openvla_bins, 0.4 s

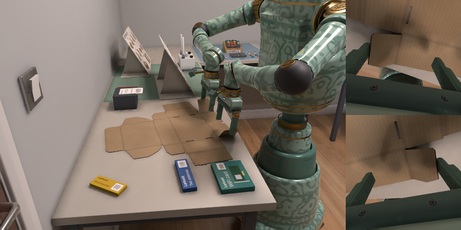R 155 -53 1293, -9 92 39, -20 -40 90, 110. L 204 34 1108, -9 90 43, -27 -43 86, 110. Base. Camera 1370, -4 -90 -43

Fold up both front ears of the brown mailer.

128 127 126 128 128 125 255 127 127 128 127 129 126 255 128 128 128
